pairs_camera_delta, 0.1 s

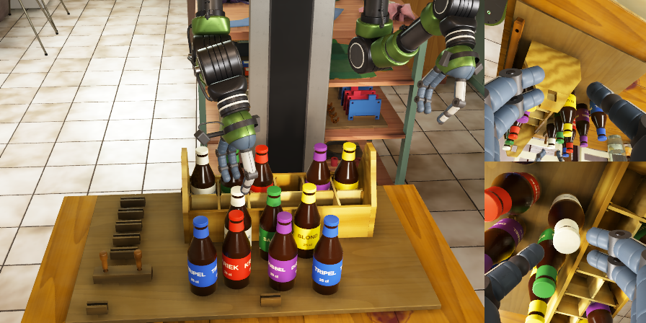R -9 38 1197, 0 86 51, -48 -45 76, 39, tips 0 -28 145, 12 27 146, -12 27 146. L 421 -110 1317, -31 88 35, 41 46 -78, 39, tips 0 29 145, 12 -27 146, -12 -27 146. Base. Camera 1599, 0 -86 -51

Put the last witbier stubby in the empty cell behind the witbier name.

R: position x=+1 y=+24 z=+13 grip=-8 thumb thumb_x=+0 thumb_y=+4 thumb_z=+0 index index_x=+0 index_y=-4 index_z=+0 middle middle_x=+0 middle_y=-4 middle_z=+0 | L: position x=+0 y=+0 z=+0 grip=-1 thumb thumb_x=+0 thumb_y=+0 thumb_z=+0 index index_x=+0 index_y=+0 index_z=+0 middle middle_x=+0 middle_y=+0 middle_z=+0 | base forward=+0 left=+0 turn_left=+0.0
